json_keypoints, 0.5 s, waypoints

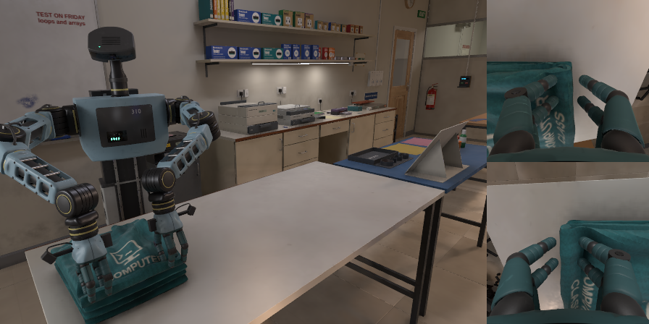R 609 -197 863, 17 3 -98, -97 -18 -17, 31, tips 18 -24 131, 19 23 131, -19 23 131, -19 -23 131. L 575 -1 862, 17 3 -98, 97 16 18, 31, tips 19 23 131, 19 -23 131, -19 -23 131, -19 23 131. Base. Camera 1341 -201 1346, -84 47 -27, 50 87 -3
{"right": {"points": [588.9, -200.8, 981.2, 634.1, -192.5, 867.4, 584.6, -201.5, 858.6], "thumb": [18.5, -24.1, 131.3], "index": [18.6, 23.2, 131.1], "middle": [-18.6, 23.1, 131.3], "ring": [-18.6, -23.4, 131.1]}, "left": {"points": [554.1, -4.4, 980.5, 599.3, 3.5, 866.8, 550.2, -4.7, 858.0], "thumb": [18.7, 23.5, 131.4], "index": [18.6, -23.2, 130.8], "middle": [-18.6, -22.8, 131.1], "ring": [-18.6, 23.3, 131.4]}, "base": [0.0, 0.0, 0.000]}

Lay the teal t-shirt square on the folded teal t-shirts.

{"right": {"points": [590.4, -201.2, 984.5, 646.7, -190.6, 874.9, 589.4, -201.0, 860.8], "thumb": [18.5, -28.1, 131.3], "index": [18.6, 28.2, 131.1], "middle": [-18.6, 28.1, 131.3], "ring": [-18.6, -28.4, 131.1]}, "left": {"points": [555.4, -4.2, 983.9, 613.1, 5.4, 874.9, 555.4, -4.3, 860.2], "thumb": [18.7, 28.5, 131.4], "index": [18.6, -28.2, 130.8], "middle": [-18.6, -27.8, 131.1], "ring": [-18.6, 28.3, 131.3]}, "base": [0.0, 0.2, 0.000]}
